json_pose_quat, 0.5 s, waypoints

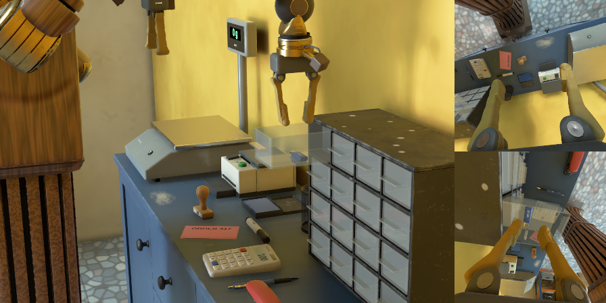R 527 -281 316, 1 1 -100, -100 9 -1, 30. L 362 166 408, 0 0 -100, 0 100 0, 100. Camera -23 -1587 639, 29 92 -27, 95 -31 -3
{"right": {"position": [0.527, -0.281, 0.316], "rotation": [0.009, -0.675, 0.738, 0.001], "gripper": 0.030}, "left": {"position": [0.362, 0.166, 0.408], "rotation": [0.000, 0.001, -1.000, -0.002], "gripper": 0.100}}

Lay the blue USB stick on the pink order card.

{"right": {"position": [0.534, -0.278, 0.244], "rotation": [-0.001, -0.709, 0.705, 0.000]}}
